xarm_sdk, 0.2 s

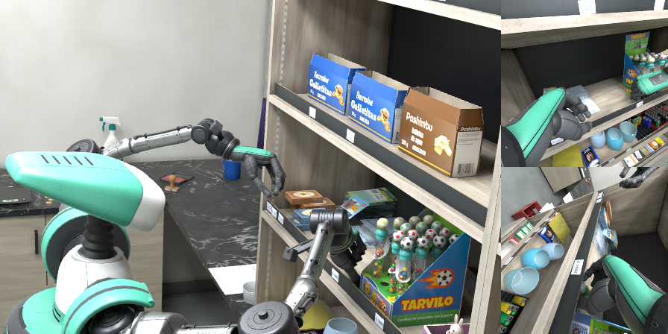R 566 -83 19, 55 -11 -83, 20 98 0, 18, tips 15 24 124, 15 70 125, 6 43 74, -10 40 66, -22 40 59. L 472 196 124, 20 -56 -81, -95 10 -30, 5, tips 15 -37 125, 21 -57 125, 4 -57 125, -13 -57 122, -28 -60 109. Base. Camera -201 -1465 745, 33 89 -30, 94 -33 5
right.set_servo_cartesian([566.1, -83.0, 19.3, 179.8, 34.4, 168.3])
right.set_gripper_position(158)
right.move_thumb(14.9, 23.7, 124.1)
right.move_index(15.5, 69.8, 125.5)
right.move_middle(5.9, 43.3, 73.9)
right.move_ring(-9.7, 40.4, 66.3)
right.move_little(-21.7, 39.6, 59.3)
left.set_servo_cartesian([471.8, 196.3, 124.1, -159.4, -30.6, -106.8])
left.set_gripper_position(46)
left.move_thumb(14.7, -36.8, 124.5)
left.move_index(21.2, -57.1, 125.2)
left.move_middle(4.1, -56.7, 125.1)
left.move_ring(-12.5, -57.2, 121.8)
left.move_little(-27.8, -59.6, 109.4)
base.move(0.0, 0.0, 0.0)

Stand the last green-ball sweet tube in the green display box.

right.set_servo_cartesian([565.9, -82.8, 19.5, 179.8, 34.4, 168.3])
right.set_gripper_position(93)
right.move_thumb(14.9, 28.6, 124.0)
right.move_index(14.5, 64.9, 125.5)
right.move_middle(5.7, 43.4, 73.9)
right.move_ring(-9.7, 40.4, 66.0)
right.move_little(-21.5, 39.6, 59.3)
left.set_servo_cartesian([471.7, 196.4, 124.1, -159.5, -30.6, -106.8])
left.set_gripper_position(47)
left.move_thumb(14.6, -36.7, 124.1)
left.move_index(21.2, -57.2, 125.2)
left.move_middle(4.1, -56.9, 125.2)
left.move_ring(-12.5, -57.1, 121.8)
left.move_little(-27.8, -59.4, 109.4)
base.move(-0.1, 0.0, 0.0)
